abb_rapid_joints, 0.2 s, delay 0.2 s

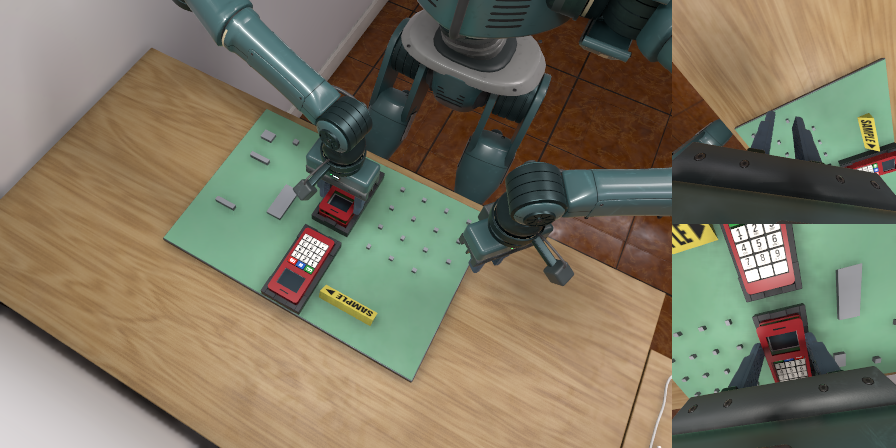R joints 94 24 -108 105 -91 73 -99, 409 -58 60, 1 0 -100, 0 -100 0, 58. L joints 92 51 -97 113 -91 85 -68, 419 203 114, 0 0 -100, 77 -64 0, 26. Torso joints 419. Base. Camera 791 139 838, -39 -21 -90, -49 87 1
T_ROB_R: MoveAbsJ [93.5,24.3,-108.0,105.1,-91.5,72.9,-99.2], vmax, fine, tool0;
T_ROB_R: g_MoveTo 57.5;
T_ROB_L: MoveAbsJ [92.5,51.0,-97.2,113.0,-90.8,84.5,-68.1], vmax, fine, tool0;
T_ROB_L: g_MoveTo 25.6;
Set_torso [418.7];
Set_base [0.0,0.0,0.0];

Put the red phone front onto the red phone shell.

T_ROB_R: MoveAbsJ [93.0,24.3,-108.2,104.8,-91.9,72.4,-99.3], vmax, fine, tool0;
T_ROB_R: g_MoveTo 54.6;
Set_base [-0.1,0.0,0.0];
